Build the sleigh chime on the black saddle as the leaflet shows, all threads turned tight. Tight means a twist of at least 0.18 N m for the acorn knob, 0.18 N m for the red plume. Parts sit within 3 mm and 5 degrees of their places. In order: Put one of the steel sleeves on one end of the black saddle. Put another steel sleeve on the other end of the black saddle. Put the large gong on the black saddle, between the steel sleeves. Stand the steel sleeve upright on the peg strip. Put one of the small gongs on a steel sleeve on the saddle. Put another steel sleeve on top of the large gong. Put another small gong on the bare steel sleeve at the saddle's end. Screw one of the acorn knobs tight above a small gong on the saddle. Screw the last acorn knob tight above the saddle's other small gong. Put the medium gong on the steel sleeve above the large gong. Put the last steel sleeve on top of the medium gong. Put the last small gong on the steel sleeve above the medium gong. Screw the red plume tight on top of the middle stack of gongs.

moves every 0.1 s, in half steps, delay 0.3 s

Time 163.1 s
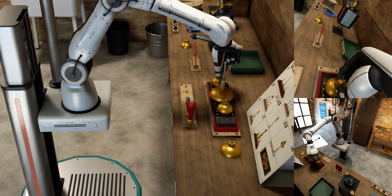C535 R574733629499600500550501587016t520548676i534584678m509586677r486558585l470558577e465635605

R497496500499550499500
R499496501499542499500r499502499
R499496501497538497500
R499496501497536497500
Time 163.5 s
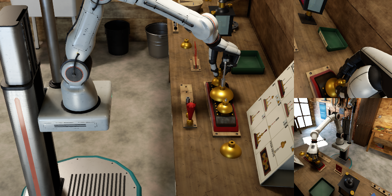C535 R573733630499600500585501552016t520548676i534584678m509586677r486559581l469559573e453629608

R499496501499534499500
R499496501500534500500t504519494r500501499
R499496501500536500500
R499496501497536500500
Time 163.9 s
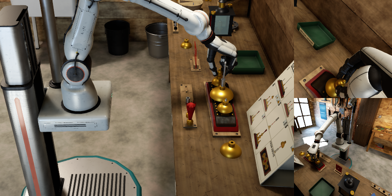C535 R573733630500600500597500524016t520548676i534584678m509586677r486560580l469559572e448628610

R499496501497536500500
R499496501497536500500
R499496501499544501500
R499496501499554501500t505518495m499491496
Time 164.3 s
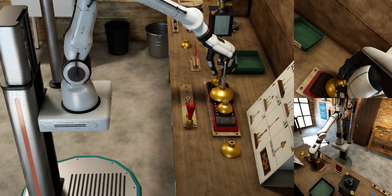C535 R573733630500600501600500497016t520548676i534584678m509586677r486561579l469559572e446627612

R499496501499560499500
R499496501497570500500
R500498500499580501500
R500498500499588501500
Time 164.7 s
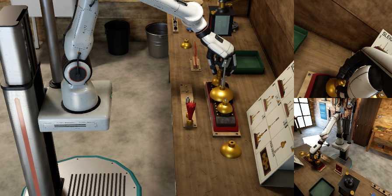C535 R573733630499600501595501470016t520548676i534584678m509587677r486561579l469559572e448628614

R500498500499590501500
R500498500498588504500
R500498500498586504500
R499498499500588503500
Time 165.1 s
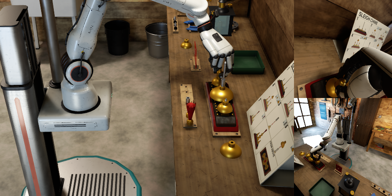C535 R574733630501600501559500419016t521548676i534585678m508586677r486561579l469559572e458632621

R499498499500588503500
R499498499500582503500
R497498497501578501500
R497498497501570501500i498489496
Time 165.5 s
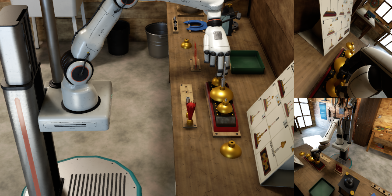C535 R574733630501600500496500400016t521548676i534585678m508586677r486561579l469559572e475644628

R497498497503558503500
R497498497503538503500
hold
hold
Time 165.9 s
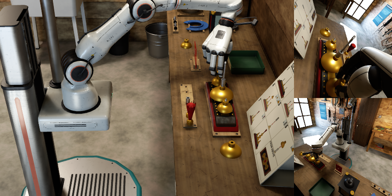C535 R574733630501600499443500418016t522548676i534585678m508585677r486561579l469559572e490659630

Ri498491497m500494498
Rt501508498i499495499m500497499
R496498498500496500500t499500500i500501500m500501500
R496498498500490500500t500499500
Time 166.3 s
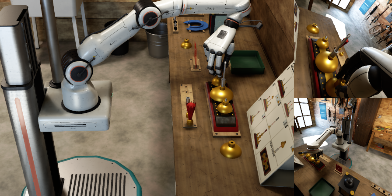C535 R574733630500600500430500429015t522548676i534585678m508585677r486561579l469559572e494665629

R496498498500480500500t500499500i500502500m500502500
R497498497500460500500t500499500i500502500m500502500
R496498498501440499500t500498500i500503500m500503500
R496498501501426499500t499496499i500504500m500505500r500497504l500499502
R496496501500416500500t499495499m501503500r500497509l501497508
